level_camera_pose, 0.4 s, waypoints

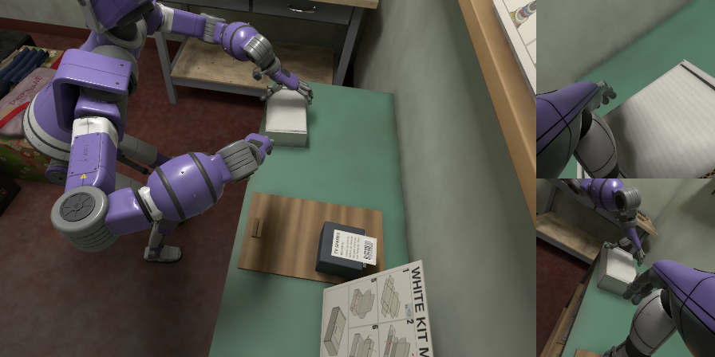R -1 724 568, 6 98 17, 33 -18 93, 72, tips 15 3 124, 21 90 126, 4 90 125, -13 92 122. L 106 838 931, 0 100 0, -100 0 3, 96, tips 15 36 106, 21 -130 107, 4 -130 108, -13 -131 105. Base. Camera 1674, 4 81 58, 100 -5 0
R500681392506598517533482593072t500500500i500500500m500500500r500500500 L527710483500600500400500503096t500500500i500500500m500500500r500500500 B500500500

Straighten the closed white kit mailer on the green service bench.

R500681392506598517533482593073m500499500 L527715483500600500400500503096i500501501m499500500
